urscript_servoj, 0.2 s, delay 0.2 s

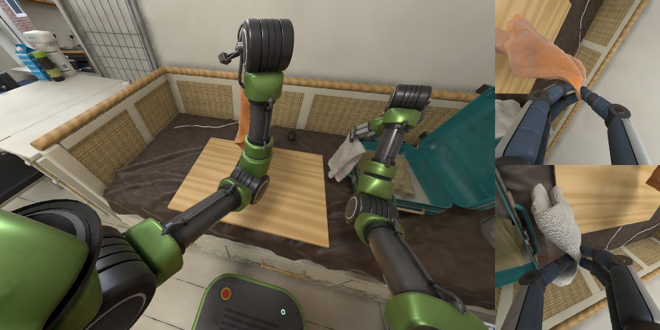R joints 9 54 84 -14 -114 -104, 745 -290 278, 34 41 -85, -15 91 38, 5, tips 0 -13 145, 12 10 146, -12 8 148. L joints -23 60 119 -46 -94 -167, 642 129 540, 71 16 -69, 58 42 69, 0, tips 0 9 146, 12 -7 147, -12 -5 147. Torso joints 237. Base. Head 14 48. Camera 112 14 719, 65 16 -74, 24 -97 -1
servoj([0.1587, 0.9443, 1.4686, -0.2381, -1.9828, -1.8209]) # right
rq_move(245) # right
set_thumb([0.000, -0.013, 0.145]) # right
set_index([0.012, 0.010, 0.146]) # right
set_middle([-0.012, 0.008, 0.148]) # right
servoj([-0.4011, 1.0530, 2.0695, -0.8041, -1.6365, -2.9132]) # left
rq_move(255) # left
set_thumb([0.000, 0.009, 0.146]) # left
set_index([0.012, -0.007, 0.147]) # left
set_middle([-0.012, -0.005, 0.147]) # left
set_torso([0.237])
set_base([0.000, 0.000, 0.0000])
set_head([0.2426, 0.8365])

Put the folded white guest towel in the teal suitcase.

servoj([0.1614, 0.9438, 1.4683, -0.2363, -1.9813, -1.8220]) # right
rq_move(255) # right
set_thumb([0.000, 0.015, 0.129]) # right
set_index([0.012, -0.012, 0.135]) # right
set_middle([-0.012, -0.018, 0.133]) # right
servoj([-0.4058, 1.0537, 2.0676, -0.8078, -1.6346, -2.9138]) # left
set_thumb([0.000, -0.023, 0.126]) # left
set_index([0.012, 0.018, 0.133]) # left
set_middle([-0.012, 0.018, 0.134]) # left
set_base([0.000, 0.002, 0.0003])
set_head([0.2408, 0.8366])
